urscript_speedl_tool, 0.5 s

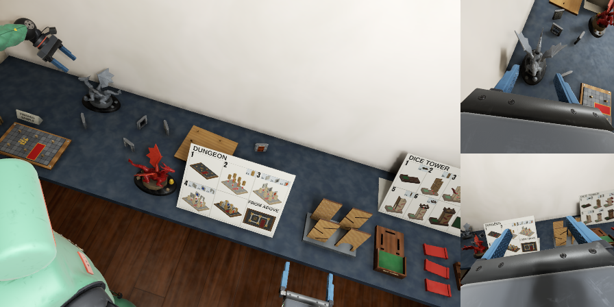R 346 966 309, 25 7 97, 97 -4 -24, 110. L -571 1165 1261, 72 69 -11, -17 1 -99, 70. Base. Camera 2187, 11 81 58, 99 -13 0

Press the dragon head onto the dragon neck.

halt
